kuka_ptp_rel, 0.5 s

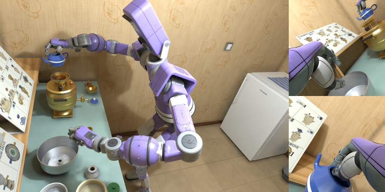R joints 84 63 -44 114 25 -68 57, 624 -320 363, 55 -12 -82, 81 -17 57, 0, tips 14 40 124, 22 54 125, 5 55 124, -11 43 56. L joints 46 78 -39 110 163 -16 -95, 509 233 201, 46 -45 -77, -54 54 -64, 34, tips 15 -23 124, 24 -71 125, 6 -71 125, -10 -40 66. Torso joints 420. Base. Camera 527 893 909, -35 -75 -56, -93 32 16

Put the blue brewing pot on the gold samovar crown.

R: PTP_REL {A1 8.16, A2 -18.28, A3 -8.54, A4 0.72, A5 -17.61, A6 -34.09, A7 9.52}
L: PTP_REL {A1 -0.12, A2 -0.10, A3 0.02, A4 -0.12, A5 0.02, A6 -0.06, A7 -0.11}
L: GRIP(33.5)
